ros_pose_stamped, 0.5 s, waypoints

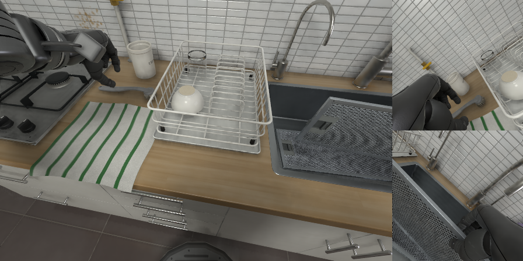R 380 -564 316, 15 0 -99, 99 -3 15, 0, tips 17 41 124, 21 56 126, 2 52 124, -12 49 120, -27 51 108. L 466 188 391, 35 -5 -94, -93 13 -35, 14, tips 15 -26 124, 15 -67 125, 7 -43 74, -10 -40 66, -22 -40 59. Base. Head 0 45. Camera 112 -2 611, 65 0 -76, 0 -100 0
right_pose: {position: {x: 0.3799, y: -0.5638, z: 0.3160}, orientation: {x: 0.714, y: 0.696, z: 0.053, w: 0.054}}
right_gripper: {position: 0.0000}
right_thumb: {thumb_x: 0.0174, thumb_y: 0.0406, thumb_z: 0.1237}
right_index: {index_x: 0.0206, index_y: 0.0558, index_z: 0.1257}
right_middle: {middle_x: 0.0020, middle_y: 0.0521, middle_z: 0.1242}
right_ring: {ring_x: -0.0123, ring_y: 0.0490, ring_z: 0.1205}
right_little: {little_x: -0.0267, little_y: 0.0511, little_z: 0.1083}
left_pose: {position: {x: 0.4664, y: 0.1885, z: 0.3912}, orientation: {x: -0.646, y: 0.743, z: -0.133, w: 0.118}}
left_gripper: {position: 0.0141}
left_thumb: {thumb_x: 0.0151, thumb_y: -0.0264, thumb_z: 0.1243}
left_index: {index_x: 0.0150, index_y: -0.0675, index_z: 0.1252}
left_middle: {middle_x: 0.0066, middle_y: -0.0435, middle_z: 0.0738}
left_ring: {ring_x: -0.0098, ring_y: -0.0402, ring_z: 0.0660}
left_little: {little_x: -0.0217, little_y: -0.0395, little_z: 0.0594}
base: {forward: 0.0000, left: 0.0000, turn_left: 0.000}
head: {pan: 0.003, tilt: 0.785}

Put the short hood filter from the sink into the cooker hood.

right_pose: {position: {x: 0.3853, y: -0.5571, z: 0.4420}, orientation: {x: 0.715, y: 0.689, z: 0.086, w: 0.086}}
right_thumb: {thumb_x: 0.0190, thumb_y: 0.0815, thumb_z: 0.0983}
right_index: {index_x: 0.0189, index_y: 0.0285, index_z: 0.1111}
right_middle: {middle_x: 0.0044, middle_y: 0.0421, middle_z: 0.1188}
right_ring: {ring_x: -0.0119, ring_y: 0.0464, ring_z: 0.1189}
right_little: {little_x: -0.0266, little_y: 0.0519, little_z: 0.1082}
left_pose: {position: {x: 0.4665, y: 0.1884, z: 0.3912}, orientation: {x: -0.648, y: 0.742, z: -0.132, w: 0.115}}
left_gripper: {position: 0.0142}
left_thumb: {thumb_x: 0.0151, thumb_y: -0.0261, thumb_z: 0.1243}
left_index: {index_x: 0.0144, index_y: -0.0676, index_z: 0.1253}
left_middle: {middle_x: 0.0065, middle_y: -0.0430, middle_z: 0.0732}
left_ring: {ring_x: -0.0099, ring_y: -0.0402, ring_z: 0.0656}
left_little: {little_x: -0.0215, little_y: -0.0395, little_z: 0.0595}
base: {forward: -0.0001, left: 0.0001, turn_left: -0.001}
